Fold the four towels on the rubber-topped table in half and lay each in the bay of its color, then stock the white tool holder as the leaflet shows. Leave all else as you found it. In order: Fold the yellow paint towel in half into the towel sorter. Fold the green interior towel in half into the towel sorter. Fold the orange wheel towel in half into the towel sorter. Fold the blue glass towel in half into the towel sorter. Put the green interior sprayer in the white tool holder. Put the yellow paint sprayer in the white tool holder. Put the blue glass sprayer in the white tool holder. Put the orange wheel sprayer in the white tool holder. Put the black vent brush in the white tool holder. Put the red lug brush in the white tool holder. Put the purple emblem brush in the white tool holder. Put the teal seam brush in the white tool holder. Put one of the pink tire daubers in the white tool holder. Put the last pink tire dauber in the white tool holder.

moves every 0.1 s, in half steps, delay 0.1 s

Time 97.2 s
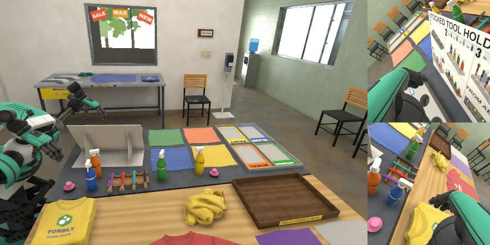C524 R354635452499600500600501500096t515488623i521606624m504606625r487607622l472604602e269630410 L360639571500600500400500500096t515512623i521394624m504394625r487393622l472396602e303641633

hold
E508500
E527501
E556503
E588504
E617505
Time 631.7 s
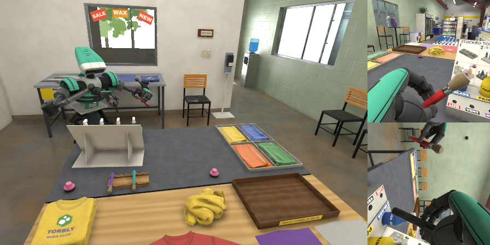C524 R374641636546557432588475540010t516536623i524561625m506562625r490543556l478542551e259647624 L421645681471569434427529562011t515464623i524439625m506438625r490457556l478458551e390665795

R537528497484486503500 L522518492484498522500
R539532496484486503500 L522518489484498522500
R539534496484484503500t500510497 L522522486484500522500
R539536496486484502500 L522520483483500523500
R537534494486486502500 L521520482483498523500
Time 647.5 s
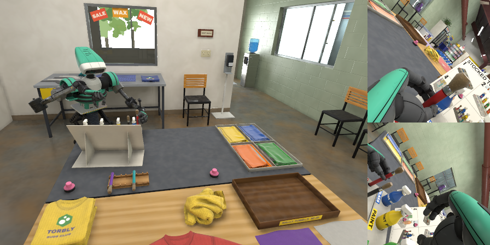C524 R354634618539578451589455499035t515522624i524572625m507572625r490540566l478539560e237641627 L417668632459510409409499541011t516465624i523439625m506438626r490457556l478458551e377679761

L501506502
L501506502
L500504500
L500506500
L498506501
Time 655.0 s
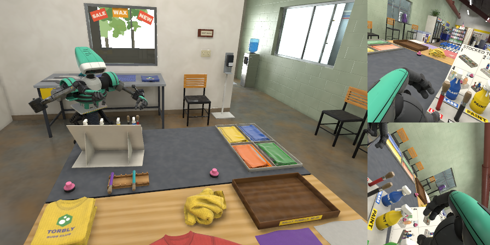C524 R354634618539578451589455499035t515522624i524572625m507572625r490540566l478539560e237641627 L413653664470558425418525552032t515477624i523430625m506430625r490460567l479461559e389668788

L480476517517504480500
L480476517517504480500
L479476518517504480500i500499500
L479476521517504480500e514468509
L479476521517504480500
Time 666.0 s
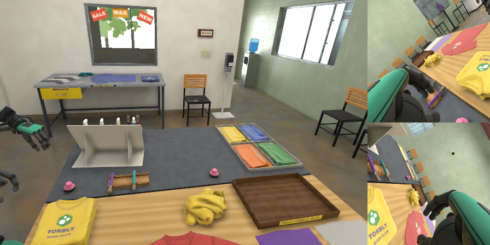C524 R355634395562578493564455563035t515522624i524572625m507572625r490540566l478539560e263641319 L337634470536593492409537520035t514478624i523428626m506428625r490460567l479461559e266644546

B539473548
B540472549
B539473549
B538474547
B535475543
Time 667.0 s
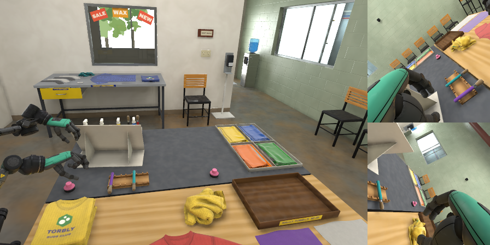C524 R401635426561579512542455579035t515522624i524572625m507572625r490540566l478539560e338641326 L362635493537593503408537491035t514478624i523428626m506428625r490460567l479461559e271644542

hold
hold
hold
hold
hold
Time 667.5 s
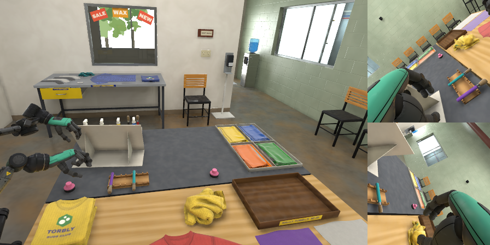C524 R402634428561578513540455580035t515522624i524573625m507572625r490540566l478539560e343641327 L362634494537593504408537490035t514478624i523428626m506428625r490460567l479461559e271644542

L505504498
L508506497
L514512493502498501500
L521518491
L531524489502498501500
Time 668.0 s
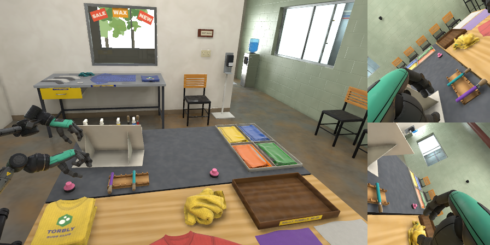C524 R403634428561578513540455580035t515522624i524573625m507572625r490540566l478539560e343641327 L364636493537593505408537490035t514478624i523428626m506428625r490460567l479461559e273645541

L536530487503498503500
L539534486503496503500
L541536485504496502500
L546540484504496502500
L546540484504496502500i500501500
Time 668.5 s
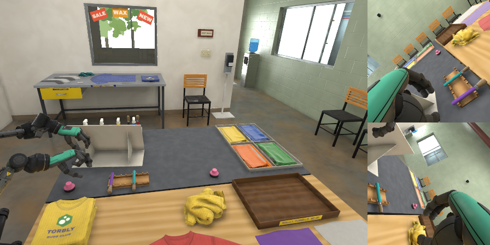C524 R403634428561578513540455580035t515522624i524573625m507572625r490540566l478539560e343641327 L375645489534594508407535488035t514478624i523428626m506428625r490460567l479461559e280647537

L546540484502496501500
L545542486502496501500
L542540487504498502500
L540538488504498502500m500501500
L536536491
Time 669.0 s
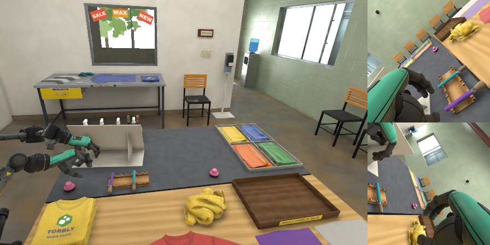C524 R403634428561578513540455580035t515522624i524573625m507572625r490540566l478539560e343641327 L387657485532594512407533486034t514478624i523429626m506428625r490460567l479461559e288651530

L531532493502498501500e515502485
L528530496502498501500
L525528497502498501500
L525530497502498501500
L525530497
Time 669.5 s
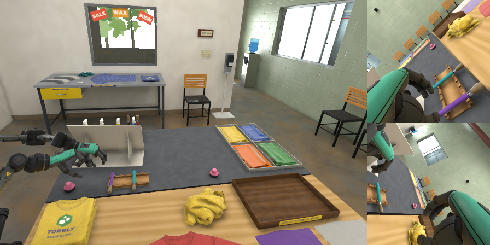C524 R403634428561578513540455580035t515522624i524573625m507572625r490540566l478539560e343641327 L395665484530594514406532485034t514478624i523429626m506429625r490460567l479461559e292652525

L524532499502498501500
L524532499
L523530497500498500500
L523530497
L522528499502498501500
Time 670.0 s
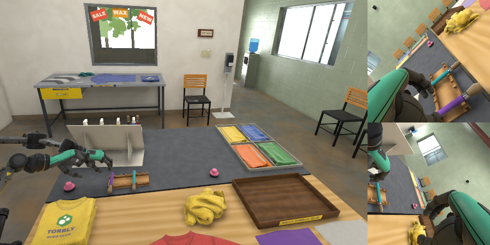C524 R403634428561578513540455580035t515522624i524573625m507572625r490540566l478539560e343641327 L402674483529595516406531483034t514478624i523429626m506429625r490460567l479461559e295654520

L520526500
L518524499
L514522497
L512518498
L511514500503498499500
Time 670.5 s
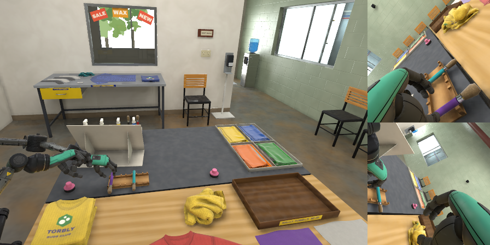C524 R403634428561578513540455580035t515522624i524573625m507572625r490540566l478539560e343641327 L407681482528595517406531483034t514478624i523429626m506429625r490460567l479461559e298656516

L508510501
L504506500500500500500
hold
hold
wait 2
L500500500
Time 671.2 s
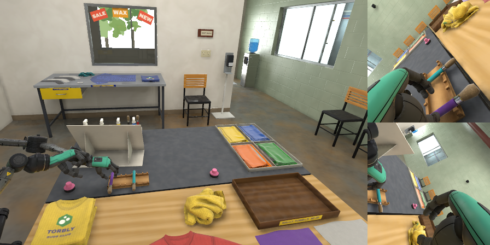C524 R403634428561578513540455580035t515522624i524573625m507572625r490540566l478539560e343641327 L408683482528594518407531483034t514478624i523429626m506429625r490460567l479461559e299657514

L500502500
L500506500
L500508500
L497510501e498498504
L497512501t501500500i500501500
L499514502
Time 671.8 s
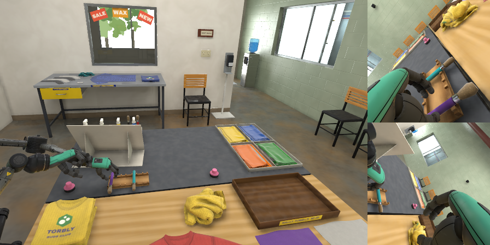C524 R403634428561578513540455580035t515522624i524573625m507572625r490540566l478539560e343641327 L408685482528594517407531483034t514478624i523429626m506429625r490460567l479461559e298657514

L500516500
L500514500
L500514500m500501500
L498514499t500499500
L498512499
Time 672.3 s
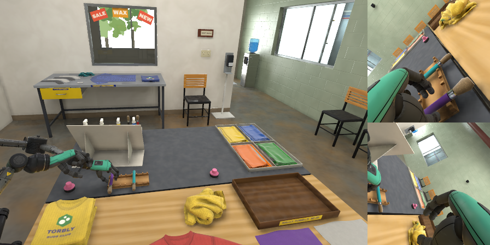C524 R403634428561578513540455580035t515522624i524573625m507572625r490540566l478539560e343641327 L408689483528594518407531483033t515478624i523430625m506429625r490460567l479461559e298659514

L500510500
L499508502
L500506500
L500504500
hold
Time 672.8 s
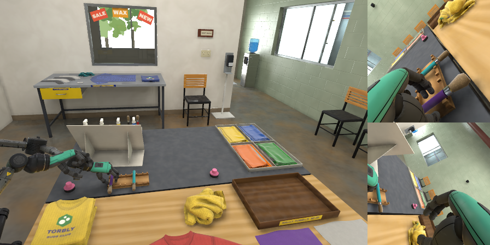C524 R403634428561578513540455580035t515522624i524573625m507572625r490540566l478539560e343641327 L408692483528594518407531483032t515477624i523430625m506430625r490460567l479461559e297660514

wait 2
Li500501500m500501500r500500499
Lt500495499i500503499m500503499r500500498l500500499
Lt500498500i500502500m500502500r500500499l501500500
Lt500498500m500501500
Lt500495499i500503499m500502499r500499499l500500499
Lt500494499i500504499m500503499r500500497l500500497
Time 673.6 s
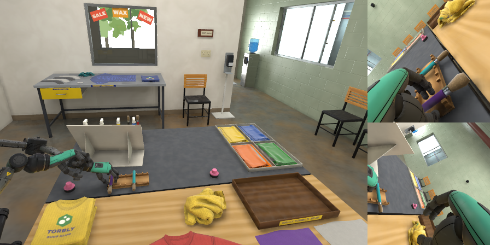C524 R403634428561578513540455580035t515522624i524573625m507572625r490540566l478539560e343641327 L408692482528594518407531483027t515475624i523432625m506432625r490460566l479461559e297660513

Lt500494499m500503499r500500497
Lt500495499i500502500m500503500r500500497l501500498
Lt500504501i500497501m500498501r500500503l500500503
Lt500500501i500500501m500500501r500500503l500500503
Lt500503502i500500501r500500503
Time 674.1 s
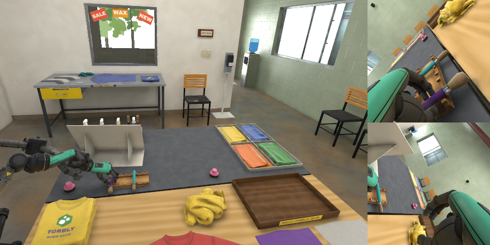C524 R403634428561578513540455580035t515522624i524573625m507572625r490540566l478539560e343641327 L408692483528594518407531483020t515470623i523434625m506435625r490460564l479461558e297660513

Lt500500501i500501500m500501500
Lt500494499i500503499m500504499r500500499l500500499
Lt500498500i500501500m501500500r500499500l500500501
Lt500495499i500503500m500501500r500500499l501500500
Lt500492498i500505499m500503499r500500497l501500498
Lt501488496i499506498m500506498r500500497
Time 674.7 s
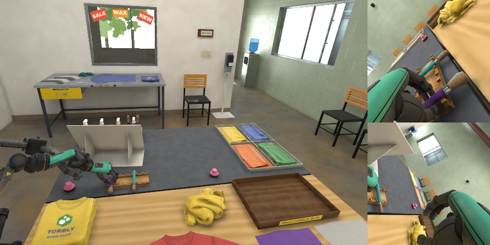C524 R403634428561578513540455580035t515522624i524573625m507572625r490540566l478539560e343641327 L408692483528594518407531483015t515467624i523437625m506436625r490460565l479461559e297660513

Lt501490497r500500497l500500497
Li499505498r500500497l500500498
Li500505499l501500498
Lr500500497l501499498
Ll500499498
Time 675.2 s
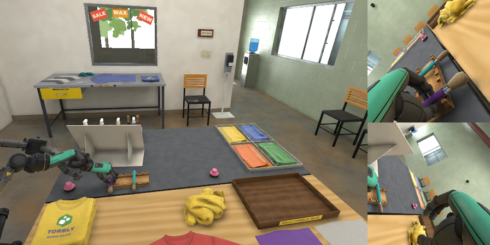C524 R403634428561578513540455580035t515522624i524572625m507572625r490540566l478539560e343641327 L408692483528594518407531483011t515464623i523439625m507438624r490460561l479460555e297660513

hold
Lt501490497m499505499r500499498l500500498
hold
hold
L498498499i499506499m500506498r499499499l500499499
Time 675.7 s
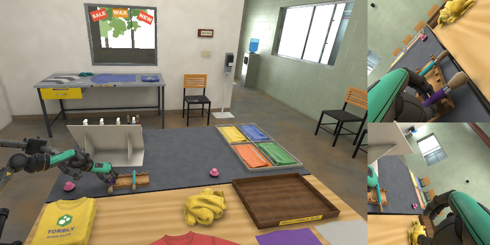C524 R403634428561578513540455580035t515522624i524572625m507572625r490540566l478539560e343641327 L408692483528594518407531483010t515464624i524439625m506438625r490459557l479460552e297660513

L500494500
L499490502
L500486500i499505498r500498499
L500484500
L498482499
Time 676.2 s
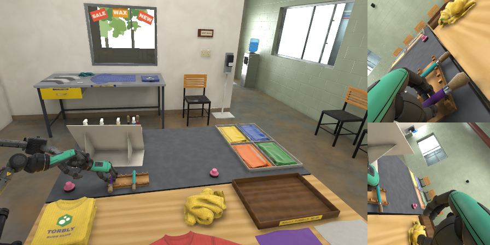C524 R403634428561578513540455580035t515522624i524572625m507572625r490540566l478539560e343641327 L408690483528594517407531483010t515465624i524440625m506439625r490457556l478459551e298659514

L498480499
L500480500
L500480500
L500480500
L500482500
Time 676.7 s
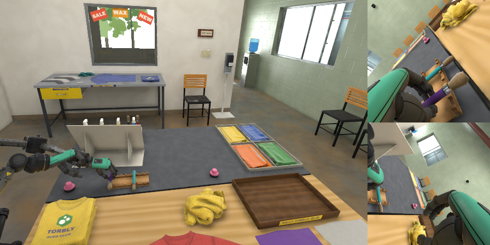C524 R403634428561578513540455580035t515522624i524573625m507572625r490540566l478539560e343641327 L408685483528594518407531483010t515464624i524440625m506439625r490457556l478459551e298658514

L500486500
L500490500
L500492500
hold
hold
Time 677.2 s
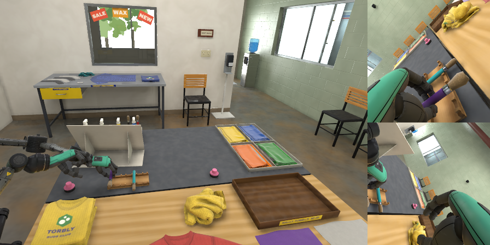C524 R403634428561578513540455580035t515522624i524573625m507572625r490540566l478539560e343641327 L408682483528594518407531483010t515464624i524440625m506439625r490457556l478459551e299657514

hold
L496496500
R500498500 L491492501
R502498501i500499500 L486488503
L481482503e490492520
R504500502 L476478505498500499500
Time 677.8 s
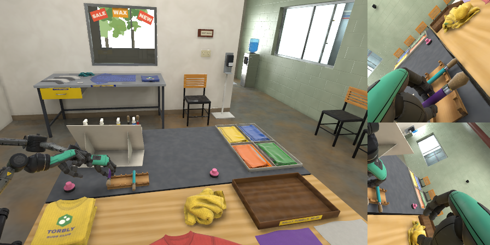C524 R403634428561578513540455580035t515522624i524572625m507572625r490540566l478539560e343641327 L406680483528594517407531483010t515464624i524440625m506439625r490457556l478459551e298656516

R506500500m500499500 L472474505498502499500
R506498500m499500500 L467472506498502499500
R506498502 L465470505498502499500
R506500502 L465468507498502499500
R506500500m501500500 L465466507498502499500
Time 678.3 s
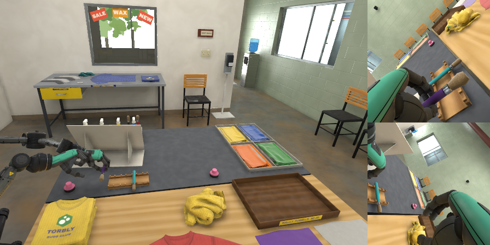C524 R405634428561578513540455580035t515522624i524572625m506572625r490540566l478539560e344642328 L398673485530594516407532484010t515464624i524440625m506439625r490457556l478459551e293655522

R508500501t500504500i499498500m501497499l501500499 L467468506498502499500
R507498503t500500501i499500500m500499500l501500500 L467470506498502499500
R509500504 L465470505498502499500
R510502506501502503500t500499500i500501500m500501500 L465468507498502499500
R512506512504506506500 L462466508498502499500
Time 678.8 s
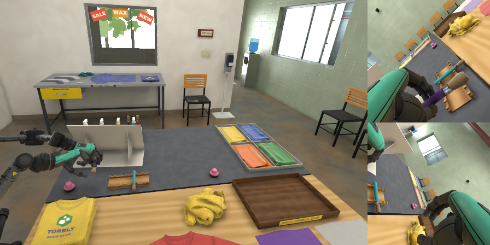C524 R407635429560579513541455580034t515522625i523571625m506571625r490540566l479539560e345642330 L389665486532594513407533485010t515464624i524440625m506439625r490457556l478459551e288654528

R515510515506508507500 L458464506498502499500e474486526
R517514520505508509500 L456462507496504498500e471484527
R518516525507510509500 L453460508496504498500
R521518528508512512500 L452458510
R522520531510512513500 L451458508498502499500
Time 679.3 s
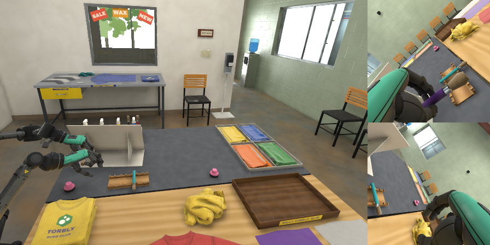C524 R412638434555582513550455574033t515523624i523572625m506571625r490540566l479539560e350646336 L377655489534594510407535487010t515464624i524440625m506439625r490457556l478459551e281651535

R522522531510512513500 L453460508496504498500
R521524533510514513500 L453460508496504498500
R520524535509514515500 L456462507
R521524537509514515500 L458464506498502499500
R522524535510514513500 L463468506496504498500
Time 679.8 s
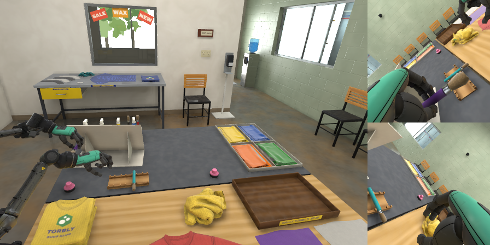C524 R418645443545588515565456562033t515523624i523572625m506571625r490540566l479539560e355651348 L365644491535593507407536488010t515464624i524440625m506439625r490457556l478459551e273648540

R519526536510512513500 L465470507
R519526538510512513500 L470474505498502499500
R519526543509514515500 L477478503
R520528550509514515500 L484486502
R520530556511514515500 L490492502
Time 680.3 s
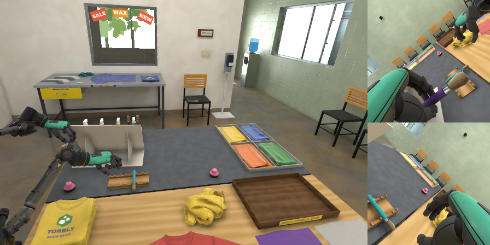C524 R423653454535592518578461549033t515523624i523572625m506571625r490540566l479539560e358655361 L357637493537593505408537489010t515464624i524440625m506439625r490457556l478459551e267646544

R521532559511516515500 L495496502
R521532559511516515500
R517534557510514513500
R517534553510512513500e498498551
R516530546509510510500
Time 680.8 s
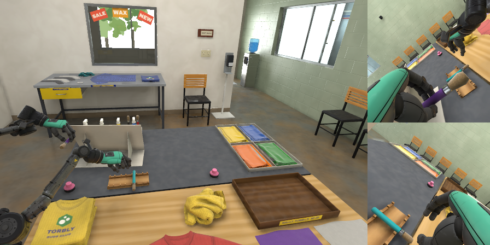C524 R429662470524594523588469535033t515523624i523572625m506571625r490540566l479539560e359657378 L356637493536593505408537489010t515464624i524440625m506439625r490457556l478459551e267645544

R512528538508510508500
R511528531506508507500
R509528525504506506500 L498498499499502497500
R510526522505506504500
R510528522505506504500 L500500500500500500500
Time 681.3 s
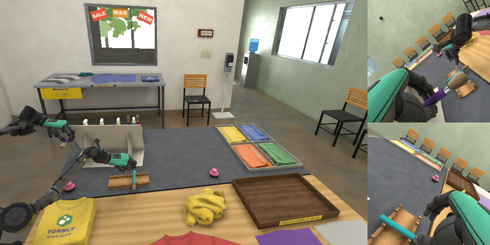C524 R432670479519594527593474526033t515523624i523572625m506571625r490540566l479539560e358657389 L356637493537593504408537490010t515464624i524440625m506439625r490457556l478459551e266645544

R509528521504504506500
R509528521503504503500
R508526516503504503500
R506524516503504503500 L498498499
R506522516503504503500
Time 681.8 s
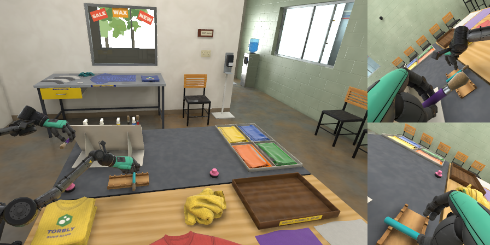C524 R435678484516594529595477521033t515523624i523572625m506571625r490540566l479539560e357657395 L356637493537593504408537490010t515464624i524440625m506439625r490457556l478459551e266645544

R505520513503502503500
R504518510501502503500
R503514508502502501500
R502510505502502501500 Lt502490497m499506497
R501506503
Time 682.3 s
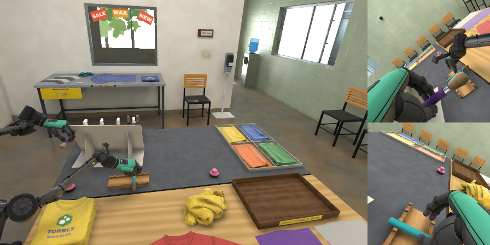C524 R436683487515594531596479519033t515523624i523572625m506571625r490540566l479539560e355657400 L356637493537593504408537490010t516464624i524440625m506439625r490457556l478459551e266645544

hold
hold
R500500500
R500502500
R500506500
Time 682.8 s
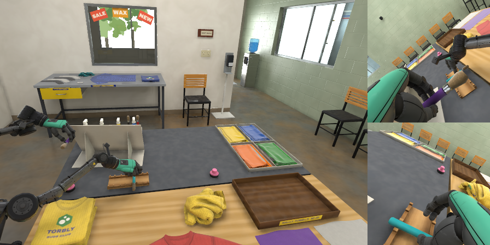C524 R437684488514594531596479518033t515523624i523572625m506571625r490540566l479539560e355657401 L356637493537593504408537490010t516465624i524439625m506440624r490457556l478459551e266645544

R500510500
R500512500
R500512500
R500514500 Lt500490497m500505498
R500516500
